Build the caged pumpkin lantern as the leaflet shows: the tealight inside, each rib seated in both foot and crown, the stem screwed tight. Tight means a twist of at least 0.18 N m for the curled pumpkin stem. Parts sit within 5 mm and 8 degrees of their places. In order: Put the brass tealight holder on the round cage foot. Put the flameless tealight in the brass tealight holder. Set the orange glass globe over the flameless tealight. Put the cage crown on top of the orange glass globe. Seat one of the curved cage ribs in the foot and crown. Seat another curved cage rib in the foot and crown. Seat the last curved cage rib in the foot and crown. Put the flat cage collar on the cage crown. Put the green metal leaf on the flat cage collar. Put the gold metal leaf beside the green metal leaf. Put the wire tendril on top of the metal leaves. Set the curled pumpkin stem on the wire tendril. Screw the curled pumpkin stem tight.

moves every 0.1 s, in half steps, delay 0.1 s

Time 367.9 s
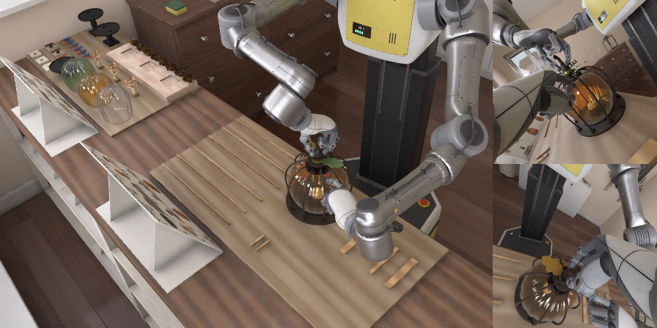C543 R528723498499600500596501529017t516533634i526568635m506566635r489543565e480660566 L535750471478581555531559425000t527415602i531382631m505456571r489459563e612704479

R500506503499604498500t503531487r500501497
R498506501499600498500t503531487r500501497e457450560 Li499514504
R498506501497594497500t503531487
R498506501496582498500t503531487r500501499e495420528
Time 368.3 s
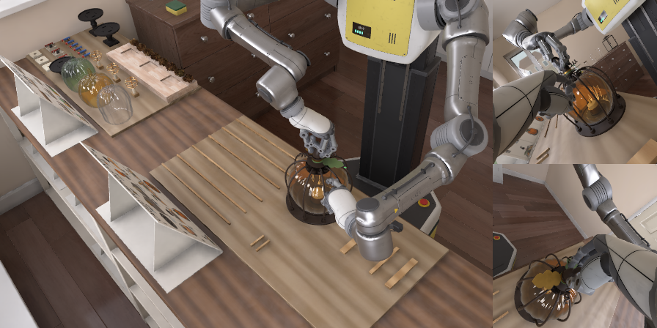C543 R528723498499600501589502455017t516533634i526568635m506566635r489545561e467651580 L535750471478581555531559425000t527415602i531382631m505456571r489459563e612704479

R498506501499568498500t503531488r500502499e502446514
R501506502499564498500t503531488e483518520 Li499513504
R501508504500574500500t503531488e470588520
R500508503499590498500t503531488
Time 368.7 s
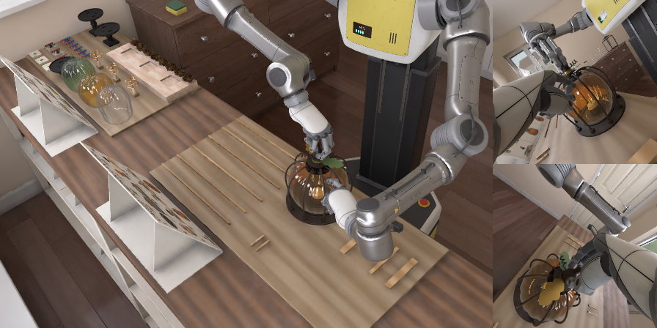C543 R528723499499600501554501416017t516533634i526567635m506566635r489547560e465642586 L536750471478581555531559425000t527415602i531382631m505456571r489459563e612704479

R500506500497600500500t503531487
R500506500497606500500t503531487
R500504500498594501500t503531488e534532450
R500502500498572501500t502532487
